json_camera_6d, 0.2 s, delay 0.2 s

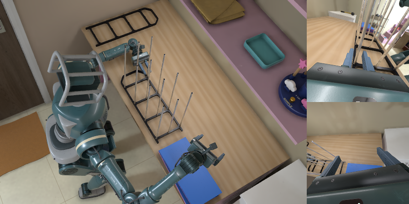R 249 191 1392, 53 -20 82, 71 64 -30, 110. L -39 -189 2015, 45 86 -24, -88 37 -29, 26. Base. Camera 1728, 8 -49 -87
{"right": {"position": [0.249, 0.191, 1.392], "rotation": [0.468, -0.739, -0.485, 0.706, 0.643, -0.299], "gripper": 0.110}, "left": {"position": [-0.039, -0.189, 2.015], "rotation": [0.161, -0.340, -0.927, -0.881, 0.374, -0.290], "gripper": 0.026}, "base": [0.000, 0.000, 0.000]}

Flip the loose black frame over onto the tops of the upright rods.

{"right": {"position": [0.249, 0.191, 1.392], "rotation": [0.468, -0.739, -0.485, 0.705, 0.643, -0.299], "gripper": 0.110}, "left": {"position": [-0.051, -0.223, 2.020], "rotation": [0.154, -0.347, -0.925, -0.873, 0.391, -0.292], "gripper": 0.026}, "base": [0.000, 0.000, 0.000]}
